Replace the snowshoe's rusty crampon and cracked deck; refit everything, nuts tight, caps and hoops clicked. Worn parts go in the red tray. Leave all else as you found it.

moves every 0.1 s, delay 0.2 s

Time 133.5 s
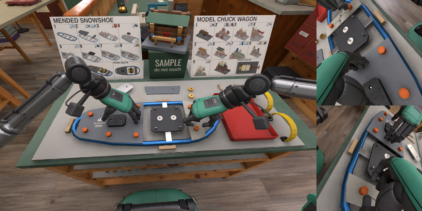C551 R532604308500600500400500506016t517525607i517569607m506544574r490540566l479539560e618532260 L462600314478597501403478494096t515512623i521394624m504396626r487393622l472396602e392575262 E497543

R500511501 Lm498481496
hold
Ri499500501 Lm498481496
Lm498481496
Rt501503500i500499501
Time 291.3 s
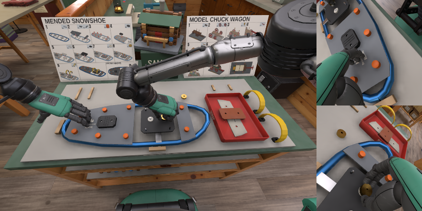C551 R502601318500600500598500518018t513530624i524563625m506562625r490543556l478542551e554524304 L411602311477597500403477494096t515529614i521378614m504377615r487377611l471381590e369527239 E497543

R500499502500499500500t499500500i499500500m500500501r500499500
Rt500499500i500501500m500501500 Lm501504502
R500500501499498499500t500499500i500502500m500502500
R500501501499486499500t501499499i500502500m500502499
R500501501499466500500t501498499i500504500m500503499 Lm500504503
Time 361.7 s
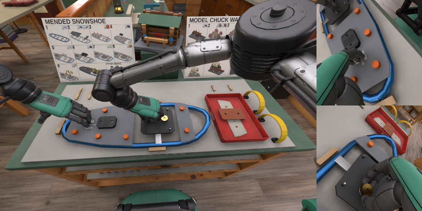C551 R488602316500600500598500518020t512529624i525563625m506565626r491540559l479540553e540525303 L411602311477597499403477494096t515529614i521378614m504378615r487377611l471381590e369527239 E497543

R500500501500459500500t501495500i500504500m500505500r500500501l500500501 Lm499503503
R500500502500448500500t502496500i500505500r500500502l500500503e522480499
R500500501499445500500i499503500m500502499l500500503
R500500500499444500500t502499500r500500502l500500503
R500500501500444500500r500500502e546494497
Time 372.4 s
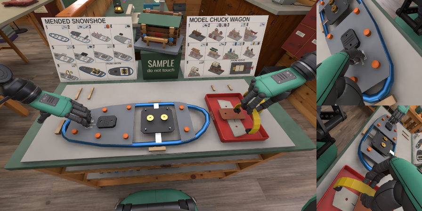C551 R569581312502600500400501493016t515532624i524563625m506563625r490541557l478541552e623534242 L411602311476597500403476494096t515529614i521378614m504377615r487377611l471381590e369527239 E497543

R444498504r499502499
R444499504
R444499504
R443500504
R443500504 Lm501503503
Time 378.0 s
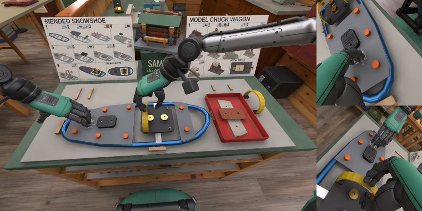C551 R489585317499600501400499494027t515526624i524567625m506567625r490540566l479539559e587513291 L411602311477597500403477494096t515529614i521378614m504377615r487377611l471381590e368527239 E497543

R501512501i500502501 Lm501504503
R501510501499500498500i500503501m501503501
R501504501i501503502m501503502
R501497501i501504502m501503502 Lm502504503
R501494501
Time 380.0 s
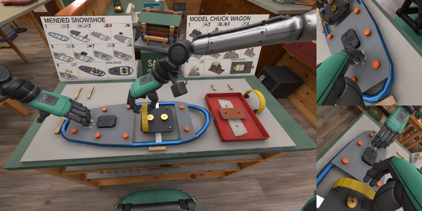C551 R484587316500600501400500494028t515526624i524569625m506569625r490540566l479539559e582512294 L411602311477597500403477494096t515529614i521378614m504378615r487377611l471381590e368527239 E497543

Ri500496500
Rt500503500i500496500m500495500
Rt500503500i500496500m500495500
Rt500503500i500495500m501500500
Rt500499500i499500500m500499499 Lm500503502
Rt500501500i499499500m500498499r500500499l500500499
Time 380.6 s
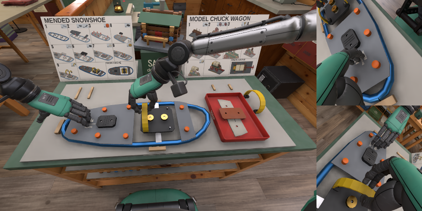C551 R484587316500600501400500494018t515530624i524563626m507564626r490540566l479539559e582512294 L411602311477597500403477494096t515529614i521378614m504377615r487377611l471381590e369527239 E497543

Rr500500498
R500499500t500502499m500497499r500500497l500500498 Lm500504503
R501498500i500498499
R501497500r500501498l500501499
hold
R499499500t501503500
R499500501499500500500
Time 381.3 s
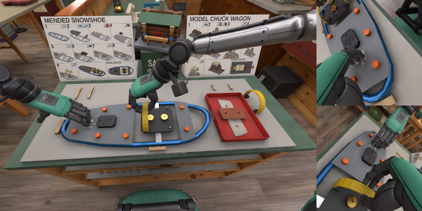C551 R484586316500600501400500494018t515529624i524562625m506562625r490541563l478540557e583512293 L411602310477597500403477494096t515529614i521378614m504377614r487377611l471381590e369527239 E497543

R499500501m500499500
Lm500504504
Rt500502500i500499500
Rt500501500i500499500m500499500
R499502501t500499500i500501500m500500499
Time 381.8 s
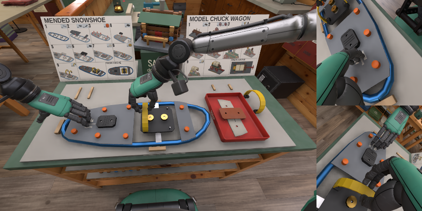C551 R484586316500600500400500494018t515530625i524562625m506562625r490541562l478540557e583512294 L411602310477597500403477494096t515529614i521378614m504378615r487377611l471381590e368527239 E497543

Rt500498500m500501500
R500502501t500498500i500502500m500502500
R500502500t500497500i500503500m500503500 Lm501503503
Ri500504500m500505500r500500501l500500501
Rr500500502
Ri500502500l500500501
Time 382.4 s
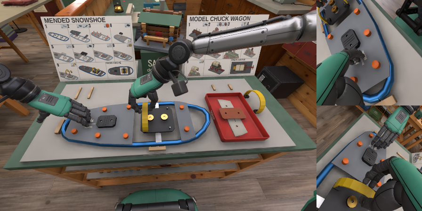C551 R484587316500600500400500494024t515527625i524565625m506565625r490541562l478540557e583513294 L411602310477597500403477494096t515529614i521378614m504378615r487377611l471381590e368527239 E497543

Rr500500502l501500501 Lm501503502
Ri500501500
Rt500499500i500502500m500501500
R499500501r500499501l500499501
R499500502500501500500t500499500i500501500 Lm500504503
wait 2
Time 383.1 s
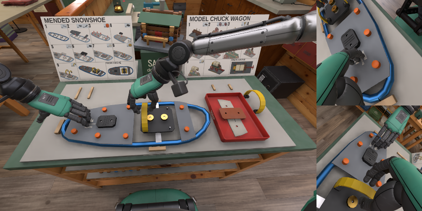C551 R484587316500600500400500494029t515525625i524569625m506569625r490540566l479539559e583513294 L411602311477597500403477494096t515529614i521378614m504377615r487377611l471381590e368527239 E497543

hold
Rt500506500i500495500m500495500
Ri500490500
Ri500495500m500495500
Rt500505500i500495500m500495500
Rt500503499i499499499m500499499
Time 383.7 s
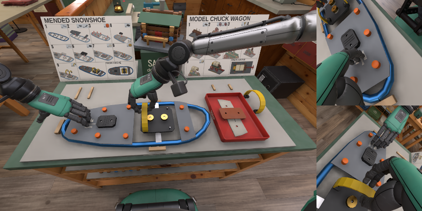C551 R484587316500600500400500495019t515530625i524563626m506564625r490540566l478539559e583513294 L411602310477597500403477494096t515529614i521378614m504378615r487377611l471381590e368527239 E497543

Rt501508498i499496499m500497499r500500498l501500499
R500501500t501513496i499494498m499495498r500500497l501500497
Rt501513496i499493498m499494498r500500497
Rt501513496i499491498m500493498r500500497l501500497
Rm500493497r500500497l501501497
R499500501r500500497
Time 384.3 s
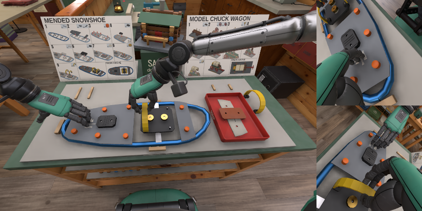C551 R484587316500600500400500495016t515532624i524562625m506563625r490540563l479539557e583513294 L411602310477597500403477494096t515529614i521378614m504377615r487377611l471381590e368527239 E497543

Rr500500497l500500498
Rt501514496r500501497l500500498
R500497501
R500492501
R499486501m500495498r500501498l500501499
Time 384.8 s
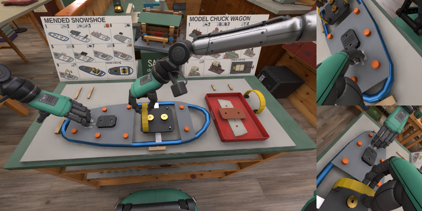C551 R484587316500600500400500495015t515531624i524561626m506562625r490540558l479540553e583513294 L411602310477597500403477494096t515529614i521378614m504378615r487377611l471381590e368527239 E497543

R499482500
R499479500e501491496
R499477501t502514496r499501499l500501499e502489495
R499482501
R499491501
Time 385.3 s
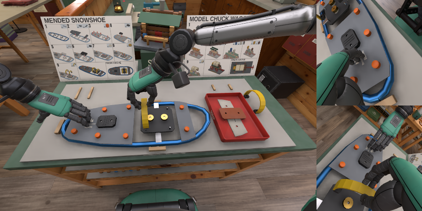C551 R484579316500600500400500495015t514531624i524561626m507562625r490541556l479541552e584509292 L411602310477597500403477494096t515529614i521378614m504378615r487377611l471381590e369527239 E497543

hold
hold
hold
R499507501499501500500
R499514501499502500500
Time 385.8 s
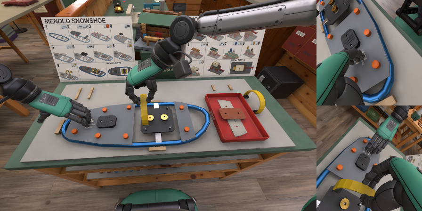C551 R484576316500600500400500495015t515531624i524561626m507562625r490542556l478541551e584509292 L411602311477597500403477494096t515529614i521378614m504378615r487377611l471381590e369527239 E497543

R500518501498502500500
R500518501498502500500 Lm501503503
R499516501
R499514501499501500500e495502503
R499512501e497501502
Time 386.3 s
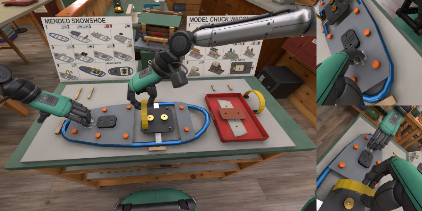C551 R484584316500600497400500498015t515531624i524561626m507562625r490542556l478541551e583512293 L411602311477597500403477494096t515529614i521378614m504378615r487377611l471381590e369527239 E497543

R500510501
R500506500
hold
hold
Rt501507498i499496499m500497499
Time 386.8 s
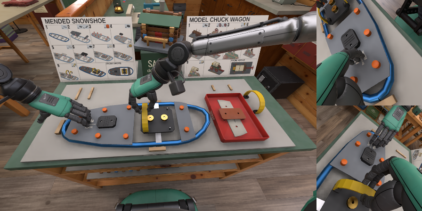C551 R484588316500600497400500498015t515531624i524561626m507562625r490542556l478541551e582513294 L411602311477597500403477494096t515529614i521378614m504377615r487377611l471381590e369527239 E497543

R499500501500499500500t500501500i500499500m500499500
Rt500499500i500501500m500501500
R500501501500498500500t500499500i500502500m500502500
Rt500498500i500503500m500503500 Lm500504502
R500500500500499499500t500497500i500503500m500503500
R499498500t500496500i500505500m500504500r500500503l500500502
R499495500500499500500m500502500r500499503l500499503
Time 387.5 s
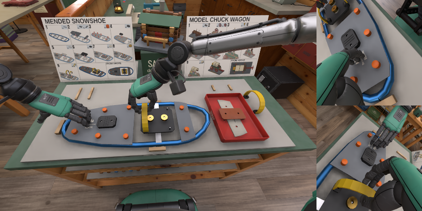C551 R484588317500600497400500496021t514529625i524564626m507565625r490542556l478541551e582514294 L411602311477597500403477494096t515529614i521378614m504378615r487377611l471381590e369527239 E497543

R499490501502499500500t501498500r500498507l501498506 Lm500503503
R500487500503498500500r500499505
R500489500l500500503
R500496500501499500500r500500502l500500502
R499500501r500500502
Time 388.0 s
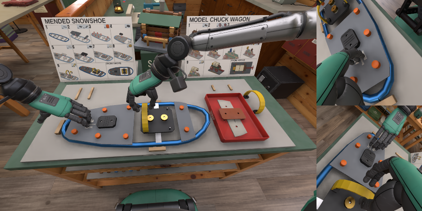C551 R484584316500600500400500494028t515525625i524569626m507568625r490540563l479539557e583512293 L411602311476597500403476494096t515529614i521378614m504377614r487377611l471381590e369527239 E497543

Rr500500502 Lm500504504
Rr500500502l501500501
hold
R503500500
R508501500
R512502501 Lm501503503
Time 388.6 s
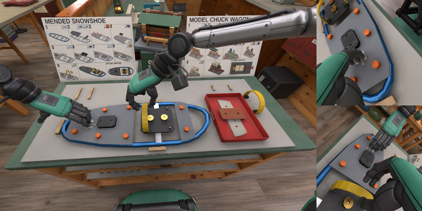C551 R484583317500600500400500493028t515525625i524569626m507568625r490540566l479540559e583512293 L411602311477597500403477494096t515529614i521378614m504378615r487377611l471381590e369527239 E497543

R513503501499501501500
R510504501
R505505501500500500500
R501507501e498500501
R499508501e498499501 Lm500503502
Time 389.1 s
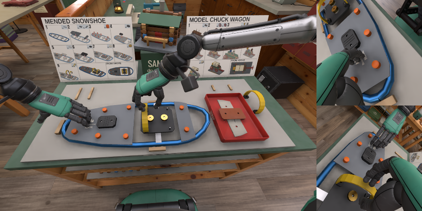C551 R489584317499600500400499494028t515525625i524569626m507568625r490540566l479540559e588514291 L411602311477597500403477494096t515529614i521378614m504378615r487377611l471381590e368527239 E497543

R500509501m499501500
R501512501
R501513501i500501500
Rm500502501
R501508502i500503501 Lm502504502
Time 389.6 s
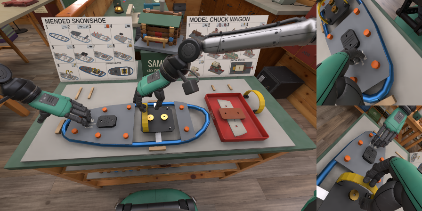C551 R489586317498600501400498494027t515525625i524567625m506567624r490540566l479540559e588514292 L411602311476597500403477493096t515529614i521378614m503377615r487377611l471381590e369527239 E497543

R502500502m500504502
R501495502i499503501
R500492501i499502501
R496493500i500499500m501500500 Lm501503503
R492496500m500499500
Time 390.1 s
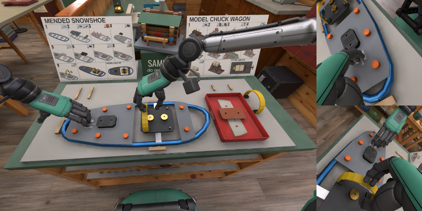C551 R489585316499600500400499494030t515525625i523569626m506570626r490540566l479540559e588513291 L411602310477597499403477494096t515529614i521378614m505378614r487377611l471381590e368527239 E497543

R488499500e490494504
R486500500 Lm501504504
R489503500
R494506500
R499509501
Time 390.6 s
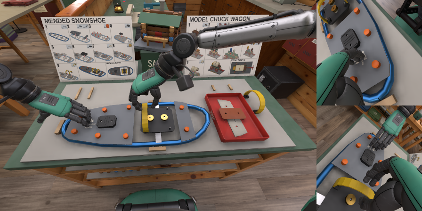C551 R485583316500600500400500494029t515525625i524568626m506569626r490540566l479540559e583511293 L411602311476597500403476494096t515529614i521378614m504377615r487377611l471381590e369527239 E497543

R500511501
R500510500
hold
hold
hold
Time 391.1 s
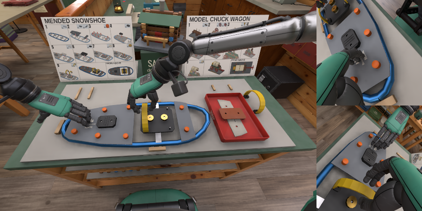C551 R484588316500600500400500494029t515525625i524568626m506569626r490540566l479540559e583513294 L411602311477597500403477494096t515529614i521378614m504378615r487377611l471381590e368527239 E497543

Rt500505500i500494500m500494500 Lm500504503
hold
Rt500505500i500494500m500494499
Rt500505500i500498500m500494499
Rt500504500m500499500
Rt500502499i500497499m500498499 Lm500504502
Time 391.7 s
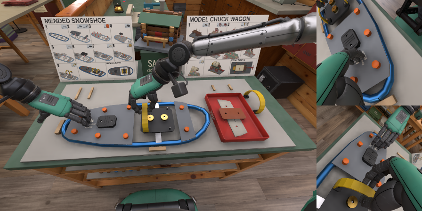C551 R484588316500600500400500494019t515530625i524563626m506564626r490540566l479540559e583513294 L411602311477597500403477494096t515529614i521378614m504377615r487377611l471381590e369527239 E497543

Rt500502499i499496499r500500499l500500499
Rr500500498l500500498
R500500501r500500497
R500498502i500497499
R500497502
hold
R500497501 Lm501504503
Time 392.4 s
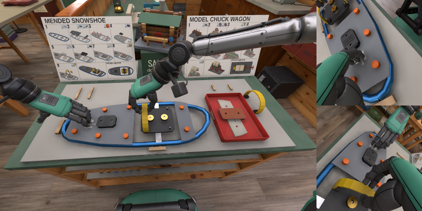C551 R484587316500600500400500494018t515531624i524563626m506563626r490540563l479540557e583513294 L411602311477597500403477494096t515529614i521378614m504377614r487377611l471381590e369527239 E497543

Rl500500499 Lm501504504
hold
hold
Rr500501499
Ri500499500r500501500
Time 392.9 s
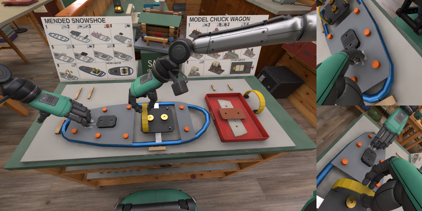C551 R484586316500600500400500494015t515532624i524561625m506562625r490541562l478540556e583513294 L411602311477597500403477494096t515529614i521378614m504377615r487377611l471381590e369527239 E497543

R500501501500499499500t500496500i500503500m500503500r500500501l501500501
Rt500492500i500508500m500508500r500500502l500500502
R499501500500498500500t500491500i500509500m500509500r500499503
Ri500507500r500500502l500500502
R499500501500499500500
R500494501r500500501
R502484501499502500500e504491495 Lm500503502
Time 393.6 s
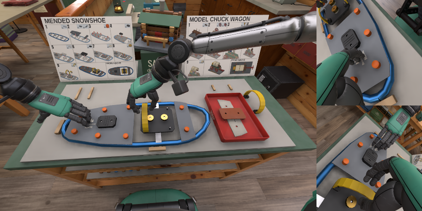C551 R484587316500600500400500491033t515523624i524571625m506571625r490540565l478539559e583514294 L411602311477597500403477494096t515529614i521378614m504378615r487377611l471381590e368527239 E497543

R515480504499503500500e514491489
R535484509e529498482
R551492512500501500500
R558497514 Lm500504503
R561502514e538517472
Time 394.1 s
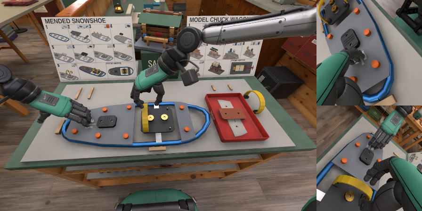C551 R494580319500600500400500494034t515522624i524572625m506572625r490540566l478539559e593513287 L411602311477597500403477494096t515529614i521378614m504377614r487377611l471381590e369527239 E497543

R561503513e533514471
R561503514499500499500e528513472
R561503515e524512473
R561505514e520513476
R561505514e516512478 Lm501504503
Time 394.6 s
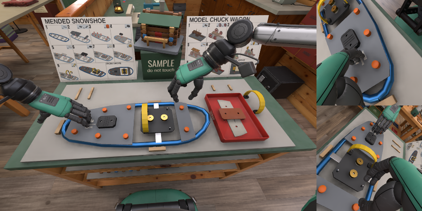C551 R525580325500600500400500495034t515522624i524572625m506572625r490540566l478539559e610521272 L411602311477597500403477494096t515529614i521378614m504377615r487377611l471381590e369527239 E497543

R561505514e513511481
R561505515e509509484
R561506515e507507488
R561506515e504505492
R561505514500501499500e503504495
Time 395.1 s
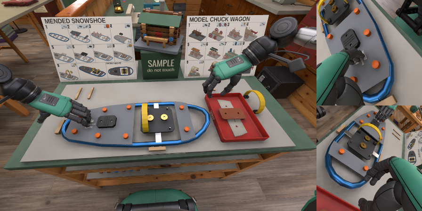C551 R556583332500600500400500495034t515522624i524572625m506572625r490540566l478539559e616526263 L411602311477597500403477494096t515529614i521378614m504378615r487377611l471381590e369527239 E497543

R561504515e500502500 Lm500503504
R561505514e498501505
R561504514
R557504514
R549502513
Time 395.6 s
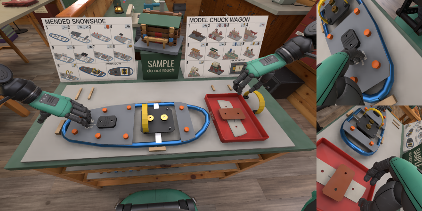C551 R587585339500600500400500496034t515522624i524572625m506572625r490540566l478539559e616528263 L411602311477597500403477494096t515529614i521378614m504378616r487377611l471381590e369527239 E497543

R535502509 Lm501503502
R516501505
R504500502
Lm500503502
hold
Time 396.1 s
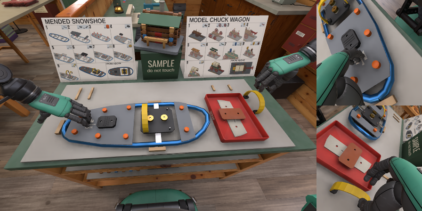C551 R605586343500600500400500496034t515522624i524572625m506572625r490540566l478539559e614529268 L411602311477597500403477494096t515529614i521378614m504378615r487377611l471381590e368527239 E497543

R499506501
R499516501
R499522501
R499521501
R499515500e499501503
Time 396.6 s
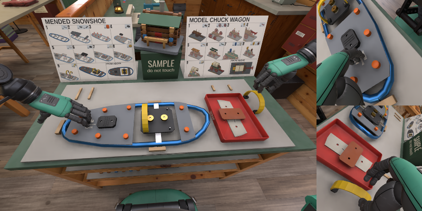C551 R605590343500600500400500496034t515522624i524572625m506572625r490540566l478539559e613530269 L411602311477597500403477494096t515529614i521378614m504378615r487377611l471381590e369527239 E497543

R499507500
hold
hold
Rt500502500i500497500m500497500
Rt500508500i500492500m500492500
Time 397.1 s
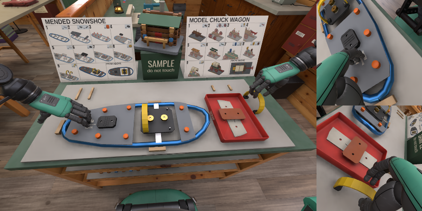C551 R605595343500600500400500496034t515522624i524572625m506572625r490540566l478539559e613530270 L411602311477597500403477494096t515529614i521378614m504378615r487377611l471381590e369527239 E497543

Rt500506500i500493500m500494500
Rt500505499i499498499m500498499r500500499
Rt500500501i500498500m500498500r500500499
Rt500502500i500496500m500496500r500501500
Rt500502501i500496501r500500501
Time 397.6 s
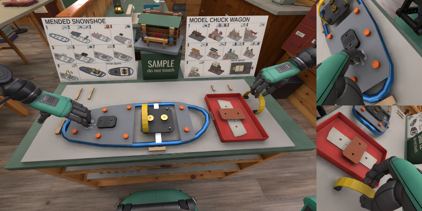C551 R605595343500600500400500496021t515529624i524565625m506566625r490540566l478539559e613530270 L411602311477597500403477494096t515529614i521378614m504378615r487377611l471381590e369527239 E497543

Rt500505500i500496500m500496500 Lm501503502
Rt500505498i499499499m500499499r500500499
Rt501511496i499496498m500497498r500500497l501500498
R499499501t501514495i499494497m500495497
R498489500r500500497l501500497 Lm500503503
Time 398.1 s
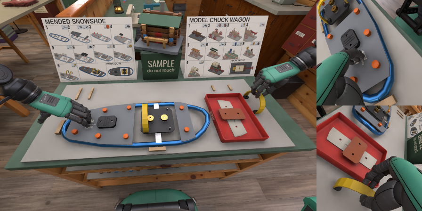C551 R605595343500600500400500496017t515531624i523562625m506563625r490540565l479539559e613530270 L411602311476597500403476494096t515529614i521378614m504377614r487377611l471381590e369527239 E497543

R492477499t501512497i499493498m500494498r500500497
R477472495r500500497l500500498
R461475490499499500500r500500497l500500498
R450482488 Lm500503503
R446488487r500501497l500501498
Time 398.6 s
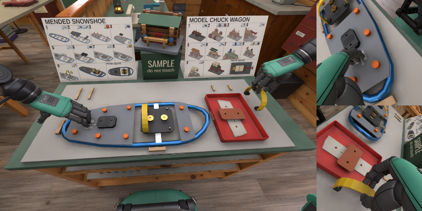C551 R597586341501600500400501495016t515532624i524562625m507562625r490540561l479540555e616528265 L411602311476597499403476494096t515529614i521378614m504377615r487377611l471381590e369527239 E497543

R445492487e505497491
R445494486500500501500r500501498l500501498e503496494
R444496486e501497498
R444497486r500501498l500501498e499497502
R444498487e498496506
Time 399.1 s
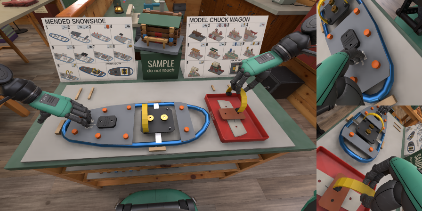C551 R569581334501600500400501494016t515532624i523562625m507562625r490541558l478541552e617527261 L411602311477597500403477494096t515529614i521378614m504377615r487377611l471381590e369527239 E497543

R445498487e494495510 Lm501503503
R445500487r499501499e493494512
R444500487500499501500e490492516
R444500487e488491519
R444501486e485489521
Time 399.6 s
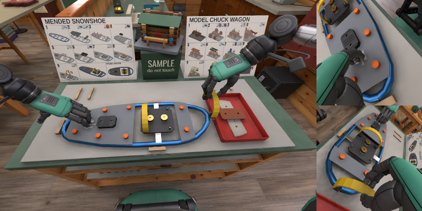C551 R541580326501600500400501494016t515532624i523562625m507562625r490542556l478542551e614523266 L411602311477597500403477494096t515529614i521378614m504378615r487377611l471381590e368527239 E497543

R444502487
R446502487 Lm500503503
R450502488
R457502490e478489521
R473502494
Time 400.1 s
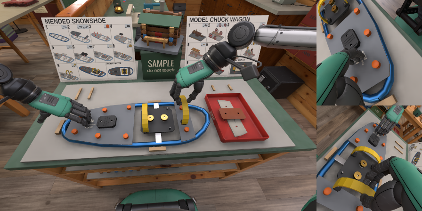C551 R513581319501600500400501493016t515532624i523562625m507562625r490542556l478542551e605518278 L411602311477597500403477494096t515529614i521378614m504377615r487377611l471381590e369527239 E497543

hold
hold
hold
hold
hold
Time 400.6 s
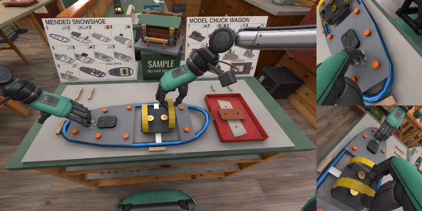C550 R507582318500600500400500493016t515532624i523562625m507562625r490542556l478542551e601516281 L411602311477597500403477494096t515529614i521378614m504378615r487377611l471381590e368527239 E497543

R499500502
hold
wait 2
R498506501501500499500
R498511501
R498513501
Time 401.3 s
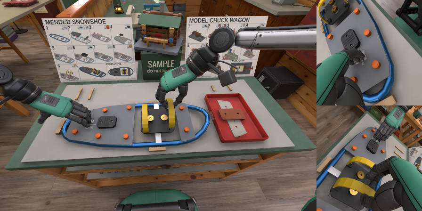C550 R507582318500600500400500493016t515532624i523562625m507562625r490542556l478542551e601517282 L411602311477597500403477494096t515529614i521378614m504378615r487377611l471381590e369527239 E497543

R499511501500501500500
R500510501
R500509500
hold
hold
